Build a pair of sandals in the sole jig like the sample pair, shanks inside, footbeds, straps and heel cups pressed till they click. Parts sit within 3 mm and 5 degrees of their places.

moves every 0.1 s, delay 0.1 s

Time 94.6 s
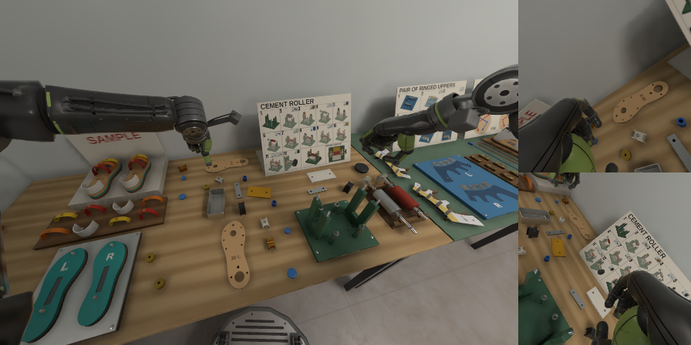C544 R577573340500600500437500578010t517529606i517565608m507544574r490540566l479539560e629556264 L458595367500600499532499405035t515487611i516419611m506457574r490460566l479461559e405526300 E501544

L508533543502503500500e527526522
L508533543501503499500e531527521
L509533542501503499500
L508534541501503500500
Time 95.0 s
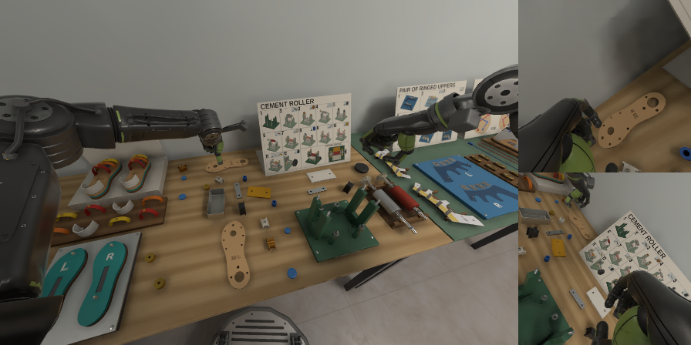C544 R577573340500600500437500578010t517529606i517565608m507544574r490540566l479539560e629556263 L462610386500600499527499404035t515487611i516419611m506457574r490460566l479461559e417538309 E501544

L507532537502503500500
L505529529502502500500
L502517516
L500505505
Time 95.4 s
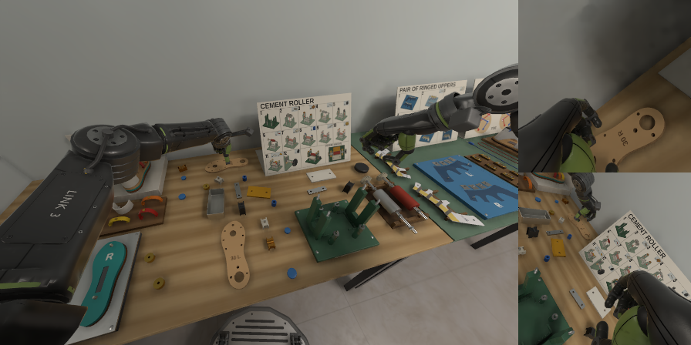C544 R577573339500600500437500578010t517529606i517565608m507544574r490540566l479539560e628556263 L465624401500600499523499403035t515487611i516419611m506457574r490460566l479461559e431553315 E501544

hold
hold
hold
hold
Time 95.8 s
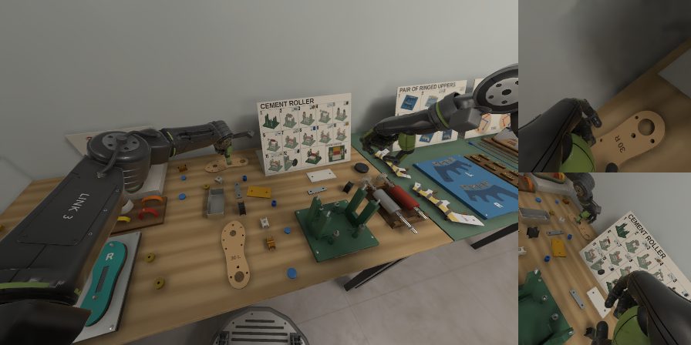C544 R577573339500600500437500578010t517529606i517565608m507544574r490540566l479539560e628556264 L465626403500600500523500403035t515487611i516419611m506457574r490460566l479461559e433555315 E501544

L500499500
L500498500
L500498499
hold
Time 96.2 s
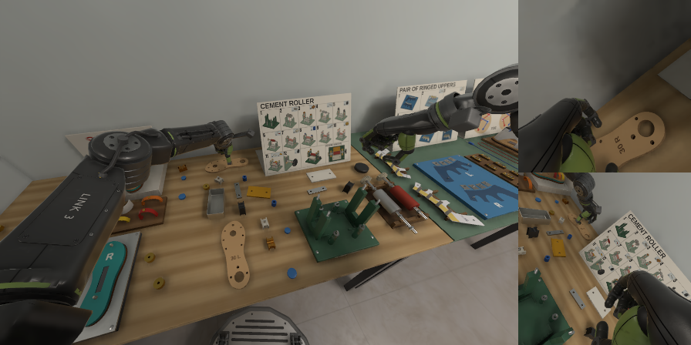C544 R577573339500600500437500578010t517529606i517565608m507544574r490540566l479539560e628556263 L465626403500600500523500403035t515487611i516419611m506457574r490460566l479461559e434555315 E501544

hold
L496511500
L494523501500499500500
L495523500
L498514500
